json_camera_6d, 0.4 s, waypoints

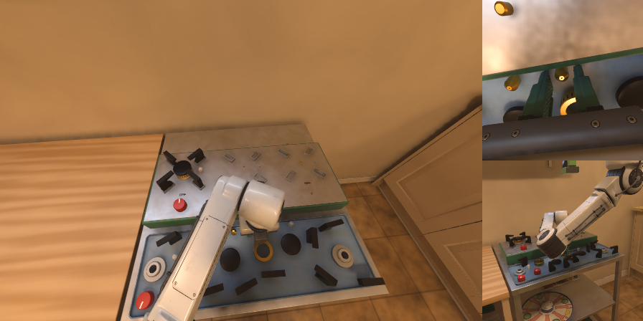R 44 217 494, 1 59 81, 100 -8 5, 31. Base. Head 10 54. Camera 1328, 0 -59 -81
{"arm": {"position": [0.044, 0.217, 0.494], "rotation": [-0.100, -0.803, 0.588, 0.995, -0.084, 0.054], "gripper": 0.031}, "base": [0.000, 0.000, 0.000], "head": [0.175, 0.941]}

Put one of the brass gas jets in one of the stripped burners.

{"arm": {"position": [0.044, 0.218, 0.496], "rotation": [-0.099, -0.803, 0.587, 0.995, -0.083, 0.055], "gripper": 0.000}, "base": [0.000, 0.000, 0.000], "head": [0.175, 0.941]}
